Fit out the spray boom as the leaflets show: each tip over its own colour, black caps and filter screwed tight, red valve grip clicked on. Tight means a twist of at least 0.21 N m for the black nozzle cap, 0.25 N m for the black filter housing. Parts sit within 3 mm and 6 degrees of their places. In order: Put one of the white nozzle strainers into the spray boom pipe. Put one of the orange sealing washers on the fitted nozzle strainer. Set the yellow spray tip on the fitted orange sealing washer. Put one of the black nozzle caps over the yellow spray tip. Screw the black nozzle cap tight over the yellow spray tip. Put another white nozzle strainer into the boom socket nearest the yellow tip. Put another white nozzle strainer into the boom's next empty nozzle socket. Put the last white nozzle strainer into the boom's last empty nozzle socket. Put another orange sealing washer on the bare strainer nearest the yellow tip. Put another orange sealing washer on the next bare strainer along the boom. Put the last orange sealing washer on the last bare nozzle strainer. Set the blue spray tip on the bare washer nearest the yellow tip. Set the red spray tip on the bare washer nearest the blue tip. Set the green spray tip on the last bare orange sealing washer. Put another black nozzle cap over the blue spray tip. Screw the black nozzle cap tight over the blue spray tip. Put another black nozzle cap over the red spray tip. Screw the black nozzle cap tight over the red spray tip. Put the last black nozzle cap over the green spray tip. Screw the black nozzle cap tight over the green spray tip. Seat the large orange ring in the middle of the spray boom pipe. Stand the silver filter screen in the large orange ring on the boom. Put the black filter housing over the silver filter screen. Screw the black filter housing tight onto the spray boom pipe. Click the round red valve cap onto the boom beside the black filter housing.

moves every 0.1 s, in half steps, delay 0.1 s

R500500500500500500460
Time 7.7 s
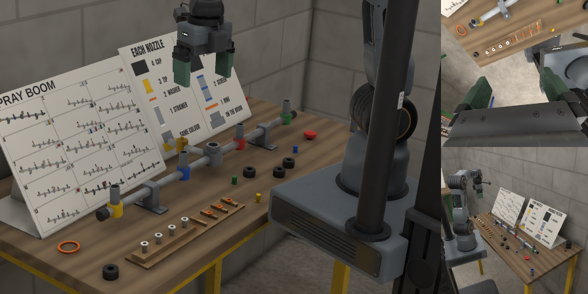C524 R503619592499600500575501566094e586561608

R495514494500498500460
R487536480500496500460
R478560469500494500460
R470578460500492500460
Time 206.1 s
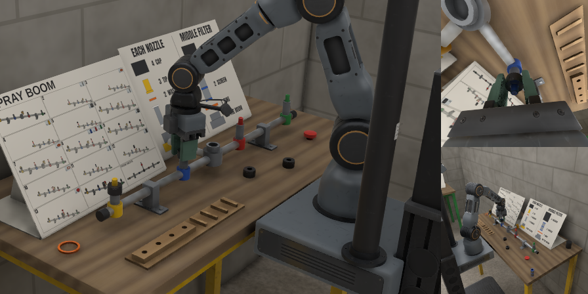C524 R494681636499600500544500410029e561582621

R500498500500570497500
R500498500500526500500
R500498500500504500500
hold
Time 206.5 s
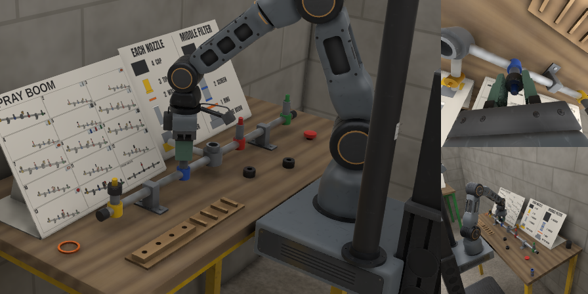C524 R494681636500600500503500400029e561582621

R500498500500500500510
R500498500500500500508
hold
hold
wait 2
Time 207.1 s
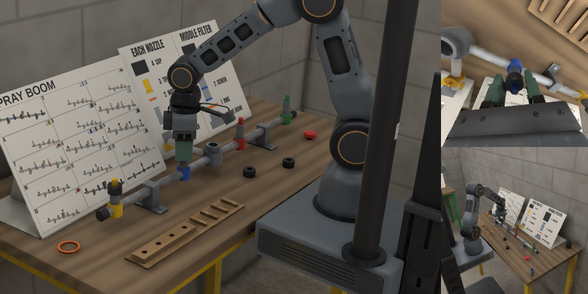C524 R494681636500600500503500400037e561582621

R502500499500492500500
R502500499500450500500
R500500500499406498500
R500500500499386498500
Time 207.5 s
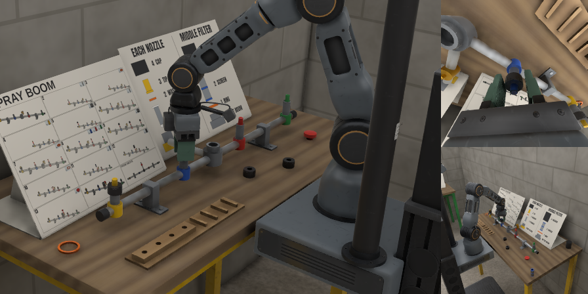C524 R494681636500600500529500404037e561582621

R501500502498384501500
R501500502498384501500
R500500500500382500500
R499500498499380498500
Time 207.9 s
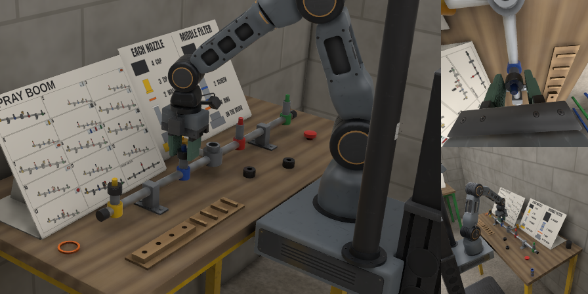C524 R494681636500600500592500461037e561582621

R500500500499384498500
R500500503500382500500
R500500500498382501500
R500500500497380500500
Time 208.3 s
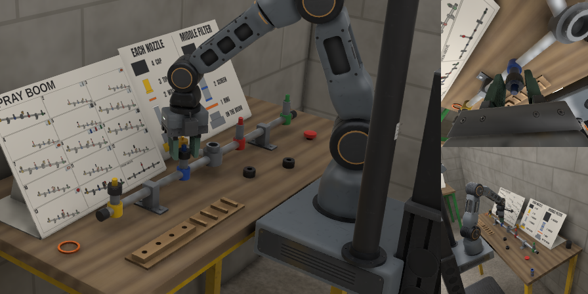C524 R494681636500600500589500546037e561582621

R500500500499382498500
R500500500500384500500
R500500500500382500500
R500500500500382500500
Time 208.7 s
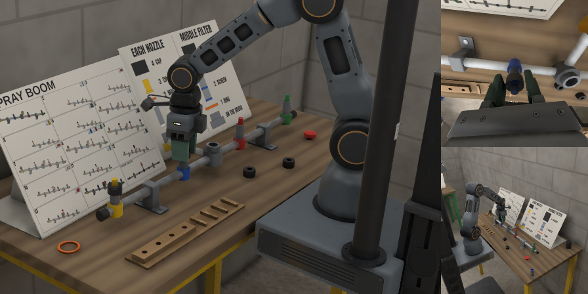C524 R494681636500600500520500598037e561582621

R500500500499382498500
R500500500497382500500
R500500500498380501500
R500500500500384500500
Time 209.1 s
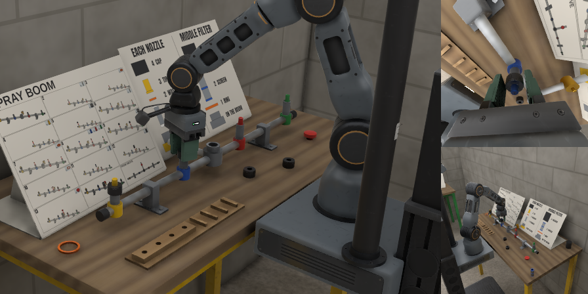C524 R494681636500600500437500578037e561582621

R500498500500382500500
R500500500499382498500
R501500502498382501500
R500500500498380501500
